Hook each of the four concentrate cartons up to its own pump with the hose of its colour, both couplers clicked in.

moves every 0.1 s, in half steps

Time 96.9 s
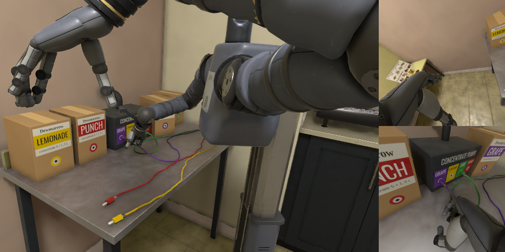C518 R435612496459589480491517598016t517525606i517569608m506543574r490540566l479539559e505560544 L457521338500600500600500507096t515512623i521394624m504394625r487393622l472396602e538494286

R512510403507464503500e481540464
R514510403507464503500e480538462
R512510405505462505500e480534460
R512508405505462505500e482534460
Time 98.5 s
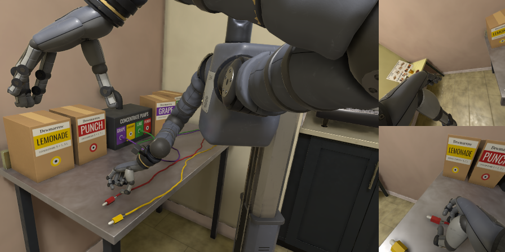C518 R445622424477588458413500549016t517525606i517569608m506543574r490540566l479539559e489581512 L457521338500600500600500507096t515512623i521394624m504394625r487393622l472396602e538494286

hold
hold
R485512494500498500500
R472526488
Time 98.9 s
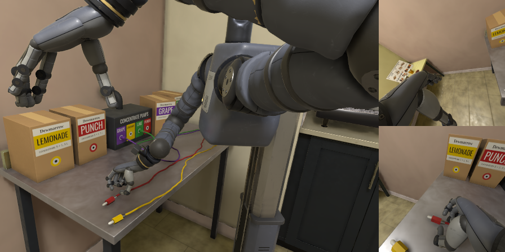C518 R444623423477587457412500548016t517525606i517569608m506543574r490540566l479539559e489581511 L457521338500600500600500507096t515512623i521394624m504394625r487393622l472396602e538494286

R478528491
R489526496t501504500i501496500
R498526500t501505500i501495500
R500524502i501495500e500500500
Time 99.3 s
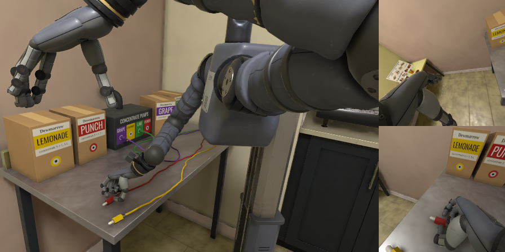C518 R441629422477588457412500548011t517528606i518566608m506543574r490540566l479539559e489582510 L457521338500600500600500507096t515512623i521394624m504394625r487393622l472396602e538494286

R500514502i500495500
R500504500t500501500i500495500
Rt500502500i500501500
Rt500502499i501496498
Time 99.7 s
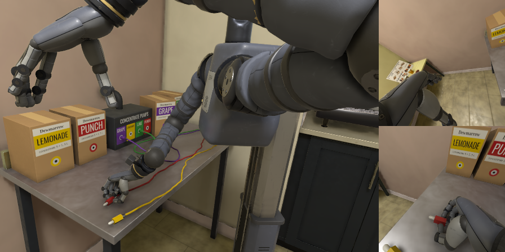C518 R441631422477587457412500548007t518531606i518562608m506543574r490540566l479539559e489582510 L457521338500600500600500507096t515512623i521394624m504394625r487393622l472396602e538494286

Rt500503499i501495498m500500499r500501499l500500499
Rm500500498r500501498l500500498
Ri500495499m500500497
Rt501504498i501494498r500500498
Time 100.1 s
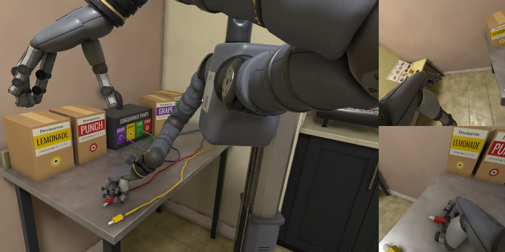C518 R441631422477587457412500548006t518531606i518561608m507543572r490541564l479539558e489582509 L457521338500600500600500507096t515512623i521394624m504394625r487393622l472396602e538494286

R500498500t500505498i501493498m500500498l500500499
R500488500i501493497l500500499
R498474502500504500500t500506497i501492497m500500499r500500499l500500499
R497460507500512500500t501508496i502491496m500500499r500501499
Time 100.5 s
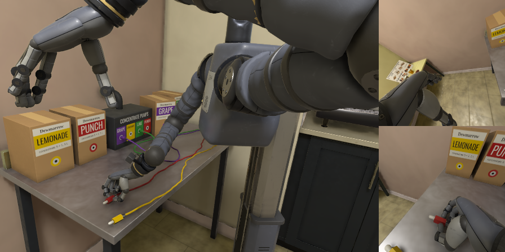C518 R441628422477588458413500549005t518531607i518560608m507543570r490540563l478539557e489582510 L457521338500600500600500507096t515512623i521394624m504394625r487393622l472396602e538494286

R496454511498518498500m500500499r500501498l500501499
R491460522493526497500t501509496i502490495m500500498r500501498l501501498e500500498
R487472534489532496500m500500497r500500497l501501498e505500503
R480482545489534496500t500510495i501489494m500500497r500500497l500501498e509502509
